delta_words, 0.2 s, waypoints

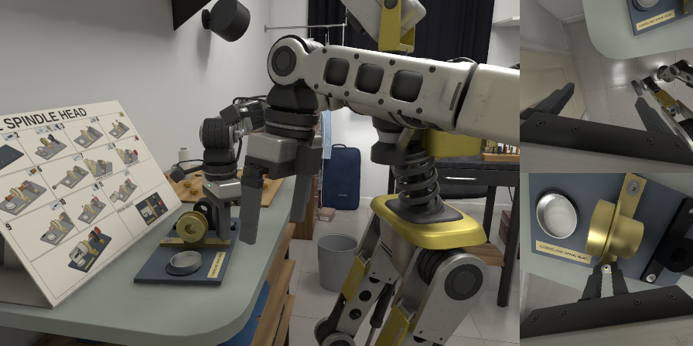R -85 325 736, 0 100 0, -43 0 90, 17. L 17 198 479, -15 99 -2, 58 10 81, 110. Base. Camera 1229, -1 26 97, 100 2 0

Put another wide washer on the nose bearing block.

R down 2 close 4 L right 0 B500500500
